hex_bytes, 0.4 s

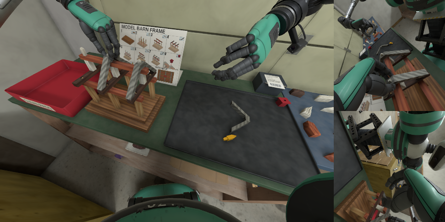R 147 169 287, -72 64 24, -26 7 -96, 29, tips 15 25 124, 24 69 125, 7 69 126, -10 40 66, -21 39 59. L -202 180 391, 3 100 2, -94 2 34, 15, tips 15 -35 126, 21 -64 127, 4 -64 127, -10 -40 67, -22 -39 59. Base. Camera 447, 1 78 62, 100 -1 0

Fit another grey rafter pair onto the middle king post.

800800800800800800B2980080080080080080080080080080080080080080080080B80885D800800800FEC800800800800800800800800800800800800800800800800800800
